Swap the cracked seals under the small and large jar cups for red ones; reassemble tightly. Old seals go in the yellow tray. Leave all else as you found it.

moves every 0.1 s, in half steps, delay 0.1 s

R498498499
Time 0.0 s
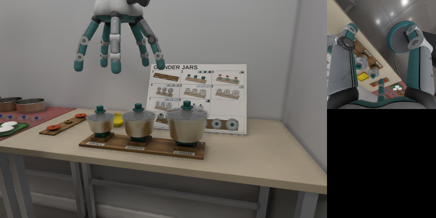C516 R480508370500600500403500523158t500410647i585472647m553573647r447573647l415472647e402380362

B500497500
B500489500
B500478500
B500466500
B500457500
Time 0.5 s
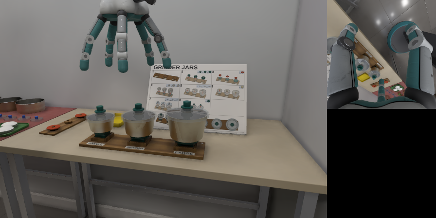C516 R487507368500600500403500523158t500410647i585472647m553573647r447573647l415472647e410380360

R505502498 B500450500
B500445500
B500443500
B500442500
B500444500
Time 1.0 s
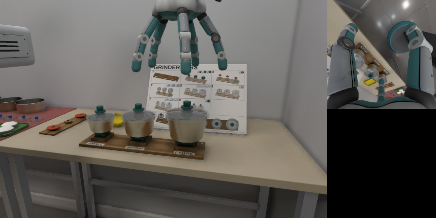C516 R517508361500600500403500523158t500410647i585472647m553573647r447573647l415472647e439380353

B500447500
B500453500
B500461500
B500471500
B500481500
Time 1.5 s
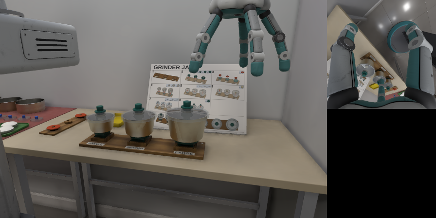C516 R541508355500600500403500523158t500410647i585472647m553573647r447573647l415472647e462380348

B500492500
hold
hold
R487502511500506500500t500503500i497501500m498498500r502498500l503501500 B500499500
R473508524500516500500t500506500i494502500m496495500r504495500l506502500
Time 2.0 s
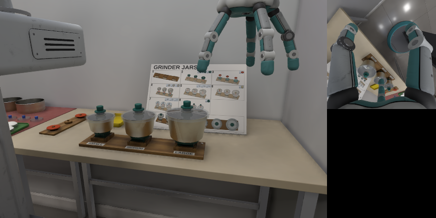C516 R541508356500600500403500525158t500411647i585472647m552572647r448572647l415472647e464380348

R453514542500526500500t500509500i491503500m495492500r505492500l509503500
R436518556500534500500t500510500i490503500m494491500r506491500l510503500
R424518565500540500500t500509500i490503500m494491500r506491500l510503500
R421520568500542500500t500507500i490503500m494492500r506492500l510503500
R421520568500542500500t500505500i490503500m494491500r506491500l510503500
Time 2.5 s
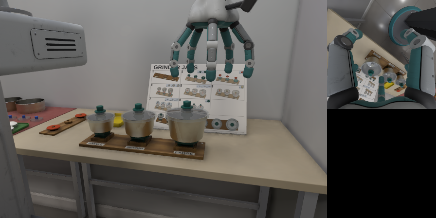C516 R524513371500600499416501555132t500425647i570477647m543560647r457560647l430477647e456377351

R422520566500542500500t500505500i490504500m493491500r507491500l510504500
R422520566502542501500t500506500i490504500m493491500r507491500l510504500
R423520567502542501500t500508500i490504500m493491500r507491500l510504500
R423520567502542501500t500508500i489503500m494491500r506491500l511503500
R423522567502542501500t500509500i489503500m493491500r507491500l511503500
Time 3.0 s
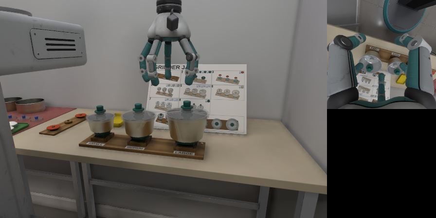C516 R502519389500600499444501583104t500435647i555482647m534546647r466546647l445482647e450376356

R423522567502542501500t500509500i489503500m493491500r507491500l511503500
R423520567502542501500t500509500i489504500m493490500r507490500l511504500
R423520567502542501500t500509500i489504500m493490500r507490500l511504500
R424520570502542501500t500509500i495502500m497495500r503495500l505502500
R422522569502542501500t500510500i494502500m497496500r503496500l505502500
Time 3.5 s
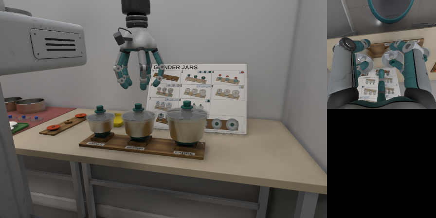C516 R481525408501600499481501598074t500449647i540487647m524533647r476533647l460487647e447377364

R423522567502542501500t500511500
R425520568502542501500t500504499i494502498m496495498r504495498l506502498
R425520568502542501500t500513496i480506493m488484493r512484493l520506493
R423520567502542501500t500503500i500499500m500501500r500501500l501500500
R424520570503542502500t500506499i495501499m497496499r503496499l505502499
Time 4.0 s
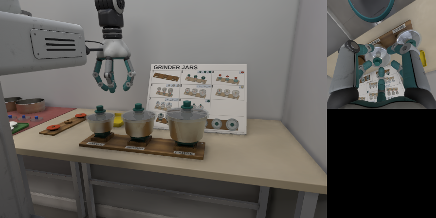C516 R460531426501600499520501598047t500463645i527491644m517523643r483523643l473491644e442380377

R428520567503540504500t500498502i510497503m506508503r494508503l490497503
R433518561501538503500
R448514547502530501500t500498501
R467508530502518501500
R484502512502508501500
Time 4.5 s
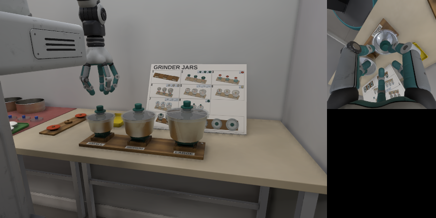C516 R443535440501600499548500588061t500461647i536488646m522531646r478531646l463488646e437385388

hold
hold
hold
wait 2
R504498497
hold
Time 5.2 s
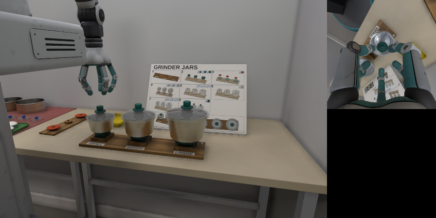C516 R443535441500600500549500587061t500461647i537488646m522531646r478531646l463488646e437385388

R502498497
hold
hold
R501510498t500502500i499500500m499499500r501499500l501500500
R499526497t500503499i496501499m498497499r502497499l504501499
R498542499t500508498i489504497m494491497r507491497l511503497
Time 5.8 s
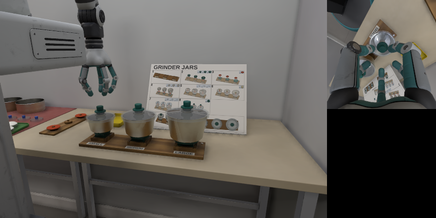C516 R443538441500600500549500587059t500463647i536488646m522530646r478530646l464488646e437387391

R498552499t500501500i499500500m500499500r500499500l501500500
R498556499t500498501m501502501r499502501
R501552498m503504502r497504502
R501542498
R502530497
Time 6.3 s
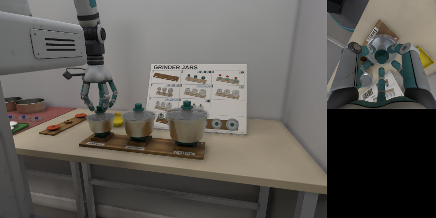C516 R442552441500600500549500587057t500463647i534489646m521529647r479529647l465489646e438395402

R502520497
R501514498
hold
hold
R501498498
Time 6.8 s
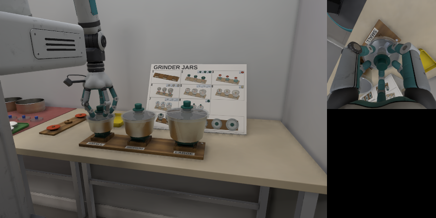C516 R442556441500600500549500587058t500463647i534488646m522530647r479530647l465489646e438398405

hold
Rt500502500i499501500m499498500r501498500l501500500
Rt500505500i496502501m497496500r503496500l504501501
Rt500506500r503496500
Rt500505500i496501500m497496500r503496500l504502500
Rt500505500i494502500m497496500r503496500l506502500
Rt500505500i494502500m497496500r503496500l506502500
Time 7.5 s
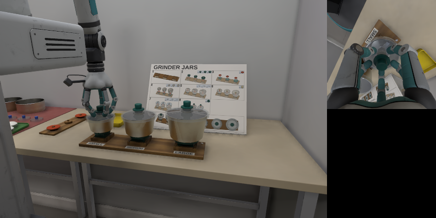C516 R442556441500600500549500587047t500469647i531490647m519525647r482525647l469490647e438398405

Rt500505500i495502500m497496500r503496500l505502500
Rt500505500i494502500m497496500r503495500l506502500
Ri499500500m499499500r501499500l506502500
Rt500505498i492502497m496494497r504494497l507502497
Rt500515492i479507488m487482488r513482488l520506488
Rt500520489i472509483m483476483r517476483l526508483
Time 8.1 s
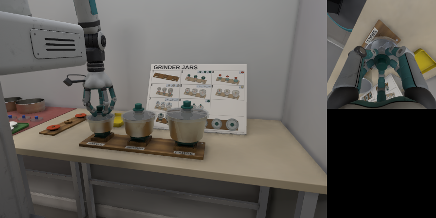C516 R442556441500600500549500587037t500475647i526492647m516522647r484522647l475492647e438398405

hold
Rt500518490m484478485r516478485l524509485
Ri474509485
Rr515478485
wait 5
R501494498
hold
Ri475510485m485477485
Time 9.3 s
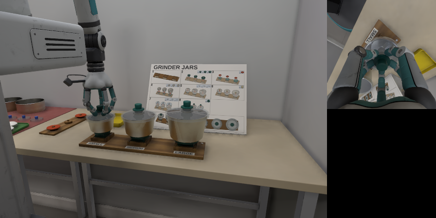C516 R442556441500600500549500587035t500476646i524492646m515522646r485521646l477492646e438398405

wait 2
R501496498
R501494498
R502492497
R502492497
R502492497
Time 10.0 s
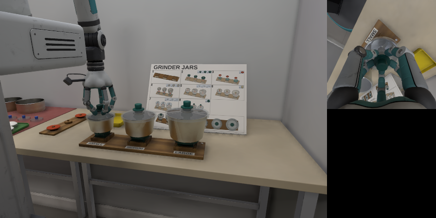C516 R442555441500600500549500587035t500476646i525492646m515522646r485521646l477492646e438397404

R502490497
R501486498i475510485l523510486
R501482498
R501480498
R502484497
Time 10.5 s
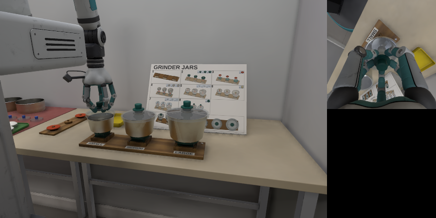C516 R442551441500600500549500587035t500476646i525492646m515522646r485521646l476493646e438394401

R502488497t500520489i472511482m483474482r517475482l527511483
R501492498t500522487i469512479m482472479r519472479l530512480
Rt500525485i466513476m480469476r521470476l532512477
hold
Rt500524485r520470476
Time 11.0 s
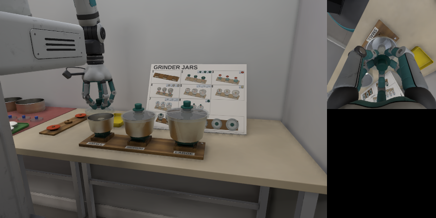C516 R442550441500600500549500587035t500476646i524492646m516521646r486521646l477493646e438394400

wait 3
R502500497
hold
hold
Rt500524486i467514476
hold
R498498499500502500500
R488494509500508500500
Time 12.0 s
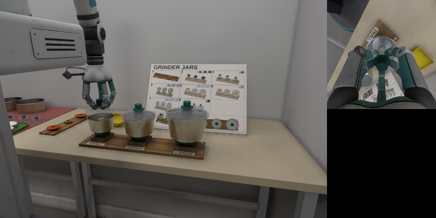C516 R442550441500600500549500587035t500477646i524492646m516522646r485521646l477493646e437394400

R473488524500516500500
R450482543500526500500
R432478560502534501500
R422480569502542501500
R420488569499548502500
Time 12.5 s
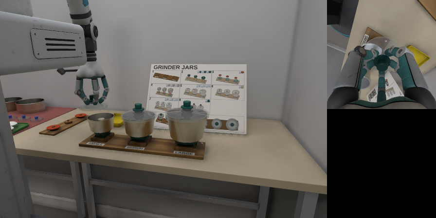C516 R429546452500600500568500574035t500477646i524492646m515522646r485521646l477493646e429395402

R424512565499554502500
R432540560502560501500i467515476r520469476l531513478
R450570543502560501500
R470592525502556501500
R488600509502548501500
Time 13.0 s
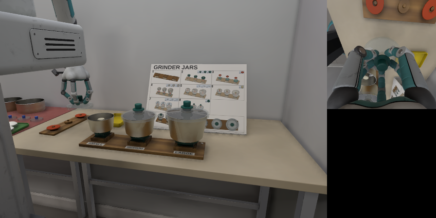C516 R411557468500600499595500530035t500477646i524493646m515522646r485521646l477493646e420410415

R499596502502540501500
R504574497502528501500
R503548495502518501500
R502526497502510501500
R502516497502506501500
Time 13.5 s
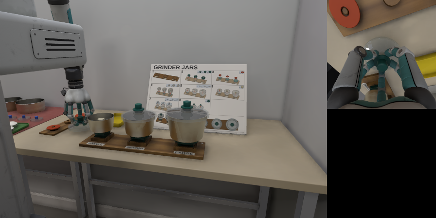C516 R410577468500600499600500501035t500477646i524493646m515522646r485521646l477493646e418424423

hold
hold
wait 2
Rt500512494i482508490m489483490r511483490l517507491
Rt500501500i499500500m500499500r500499500l501500500
Rt500499500i501500500m500501500r500501500l499500500
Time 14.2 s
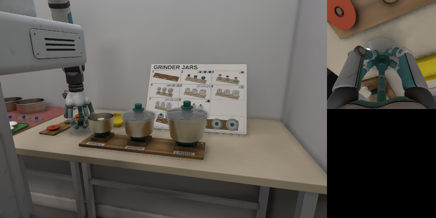C516 R410579468499600500600501499038t500475646i526492647m516523647r485523647l475492647e418425423

hold
R501498498500502500500t500500499i500500499m500500499r500500499l500500499
Rt500499499i500500499l500500499
Rt500495499i504499499m503503499r497503499l496499499
Rt500491500i507498500m505505500r495505500l492497500
Ri507498500m505505500r495505500
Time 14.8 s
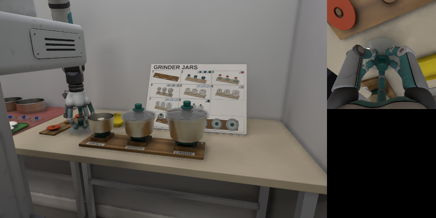C516 R410579468500600500600500499044t500472645i528491646m518525646r483525646l473492646e418425423

Rt500496501i504498501m502502501r498503501l495498501
R501496498i501499500
hold
R501496498r500499500
hold
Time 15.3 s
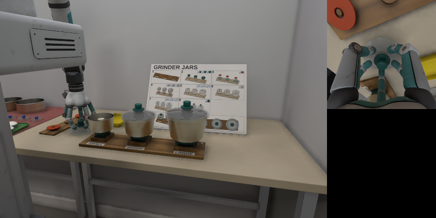C516 R410578469500600500600500499054t500466646i533489646m521528647r480528647l467489647e418425423

hold
hold
R502480497500504500500t500502500i497501500m498498500r502498500l503501500
R502458497500510500500t500505499i493502498m494493497r505493497l508502498
R506434494500516500500t500501500i499500500m499498500r501499500l501500500
R510420490500524500500t500502499i497501499m497496498r503496498l504501498
